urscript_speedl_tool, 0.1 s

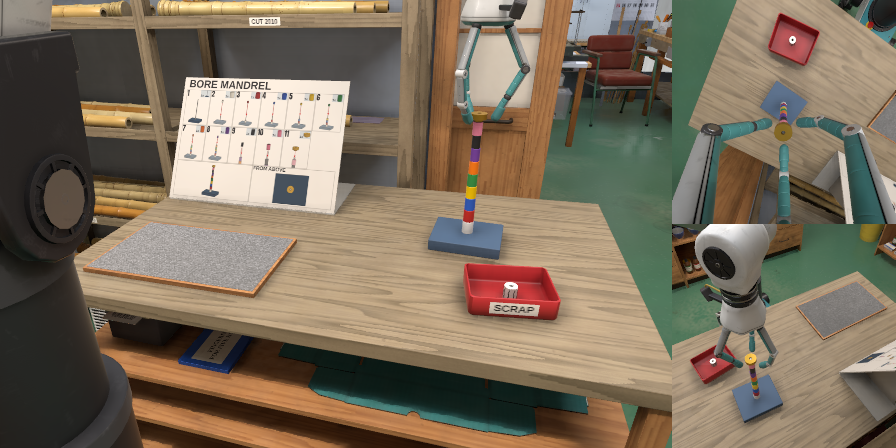R 242 199 839, 0 100 0, -96 0 28, 43, tips 0 -27 200, 25 14 200, -25 14 200. Camera 1210, -1 43 90, 100 2 0

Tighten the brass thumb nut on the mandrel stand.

speedl(in_tool([0.006, -0.002, 0.008, 0.00, 0.00, -2.18]), a=5)
rq_move(192)
set_thumb([0.000, 0.000, 0.000])
set_index([0.000, 0.000, 0.000])
set_middle([0.000, 0.000, 0.000])
